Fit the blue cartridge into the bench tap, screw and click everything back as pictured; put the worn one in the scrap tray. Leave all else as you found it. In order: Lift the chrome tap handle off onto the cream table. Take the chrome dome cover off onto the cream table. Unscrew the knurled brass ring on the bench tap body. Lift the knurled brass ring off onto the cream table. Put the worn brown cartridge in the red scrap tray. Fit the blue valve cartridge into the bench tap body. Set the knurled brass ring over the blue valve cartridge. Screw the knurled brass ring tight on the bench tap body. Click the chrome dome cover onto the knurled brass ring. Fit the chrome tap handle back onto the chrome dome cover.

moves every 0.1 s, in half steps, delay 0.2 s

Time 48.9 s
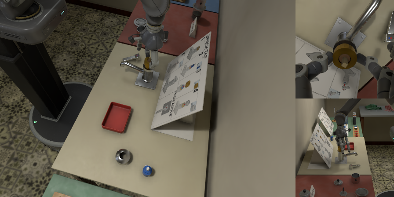C557 R515663406500600500445501583044t500465675i530595676m500532678r470594676e442527414

R498500499
hold
hold
R499484502
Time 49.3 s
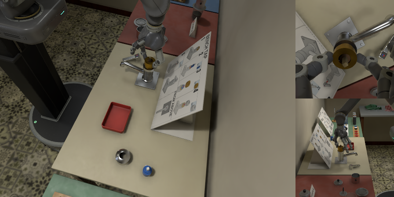C557 R515663406501600500436501576044t500465675i530594676m500532678r470594676e442527413

R499464502
R498444499
R496434499
R481448494
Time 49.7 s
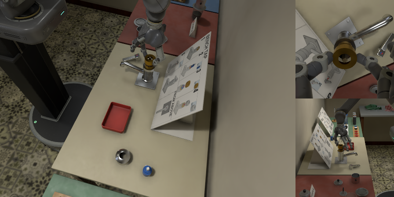C557 R514654406501600500436501577044t500465675i530594676m500532678r470594676e438524414

R460474488
R438504484501504502500
R420526481
R414540479500504500500
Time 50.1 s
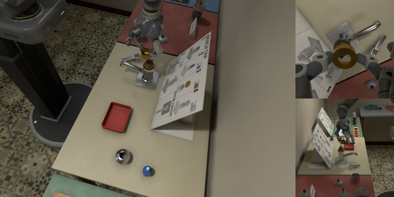C557 R506649404500600500437500577044t500465675i530594676m500532678r470594676e430518414

R416548480500506500500
R420556481499506502500
R426564483499506502500
R432568484500506500500
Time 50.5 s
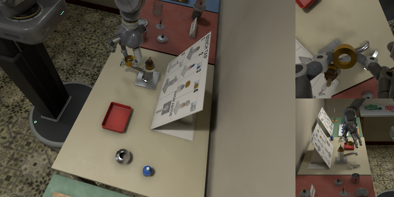C557 R487660399500600500440500580044t500465675i530594676m500532678r470594676e425516412

R435572486500506500500
R446580486
R459584490500504500500
R476576495
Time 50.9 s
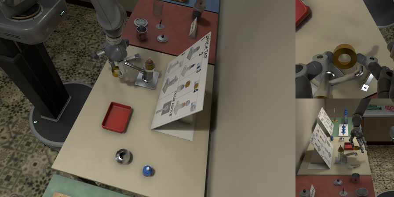C557 R473677396500600500443500582044t500465675i530594676m500532678r470594676e430520407

R490562499t500517495m500473491
R496542501t500507498m500488497
R500524500t500499500m500501500
R501510498t500498500m500502500
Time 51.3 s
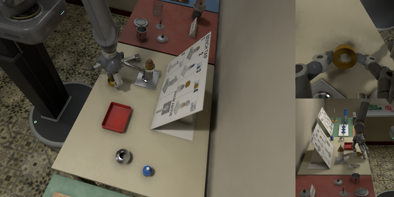C557 R470692396500600500444500583046t500464675i530594676m500533678r470594676e440528403

Rt500497500m500503500
Rt500496500m500503500
Rt500495500i500513494m500504500r500513494
Rt500497500i500520489r500520489
Ri500523486r500520488
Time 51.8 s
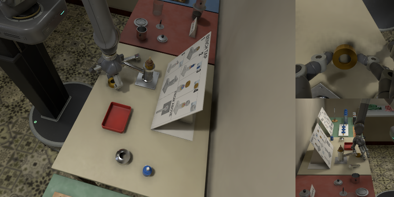C557 R470693395500600500444500583054t500460675i530597675m500537678r470597675e441529403

Rr500516489
Ri500510492r500512491
Ri500506495
Ri500504496r500504496
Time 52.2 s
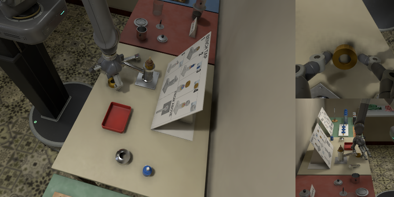C557 R470693395500600500444500583057t500459675i530620661m500539678r470620661e441529403

R500498500t500497500i500504496m500503500
R500484500t500496500e490488512
R500464500i500505496
R503438503501508498500
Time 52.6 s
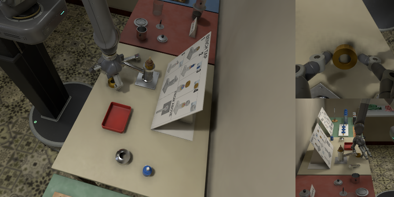C557 R470692395500600500444500583059t500458675i530621660m500540678r470624658e440528404

R506418502500516494500t500502500i500503497m500498500
R517408505501526490500t500511500m500489500
R529410508504536487500m500488500
R545416511504540485500t500511500m500488500
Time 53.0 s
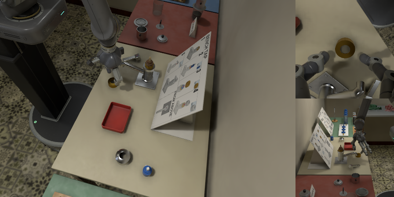C557 R472677396504600500452502587061t500457675i530625657m500541678r470624657e426517409

R559424513505540483500t500511500m500490500
R570434518507538483500t500505500m500495500
R576444520509538484500t500504500m500496500
R582454519509540482500t500500501
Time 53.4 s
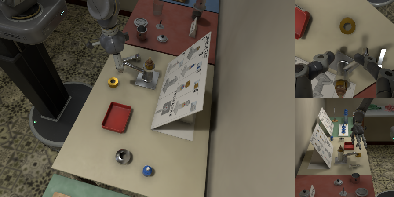C557 R483659398516599500480503598033t500470675i530625657m500526678r470624657e415511416

R588464521509538482500t500505499i500497503m500490497r500497503
R588480521509534484500t500501500i500500501m500499500r500501500
R586496521510530486500t500506498i500497503m500492497r500498502
R565516514507520490500t500501501i500501499m500504502r500501499
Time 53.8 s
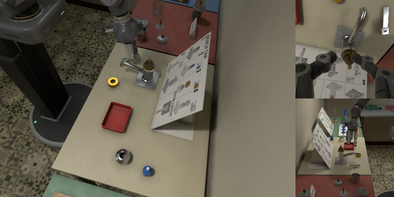C557 R504649404530595500514496599023t500473675i530624658m500520677r470624658e417511419

R536534506t500501501m500500502
R513540504501502496500t500503501m500499502
R502538501t500504500m500495500
R498526499t500505500m500494500
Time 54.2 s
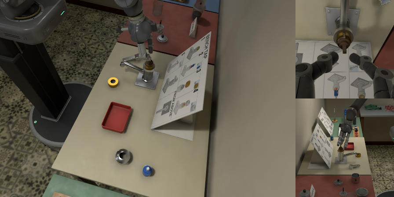C557 R514654406534594500523492597023t500474676i530623659m500521678r470624657e426516418

Rt500505500m500494500
Rt500505500m500495500
Rt500505500m500494500
Rt500505500m500494500
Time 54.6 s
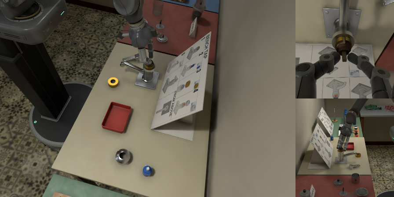C557 R514658406534594500523492597010t500481676i530623658m500513678r470624657e428517417

Rt500501500m500498499
Rt500507497i500500499m500487494r500498502
Rt500517492i500497503m500473485r500493506
Rt500525487i500493505m500462476r500493506
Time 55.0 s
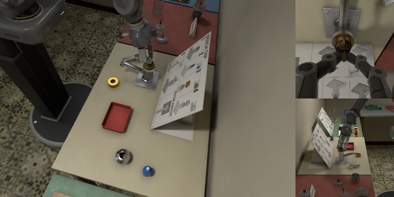C557 R514658406535594500523492597005t500483676i530622659m500511678r470624657e428517417

Ri500492506r500492506
R499498498t500524488i500492506m500462477r500492506
R499482498i500492505r500492506
R499460498i500492505r500492505
